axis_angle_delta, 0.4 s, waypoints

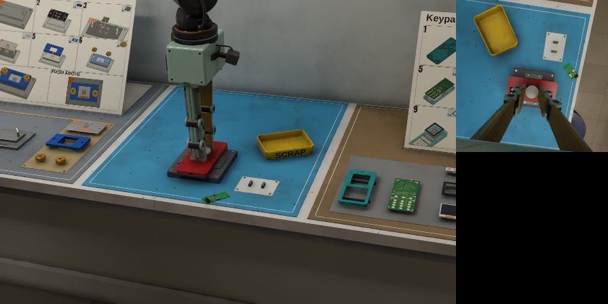R 609 473 50, 0 0 -100, 0 -100 0, 34. Camera 1147 -842 796, -30 83 -47, 95 32 -4

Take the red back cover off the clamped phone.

position: 0.0 0.0 1.3; rotation: 0.59 0.76 -0.27 0.1; gripper: 0.0
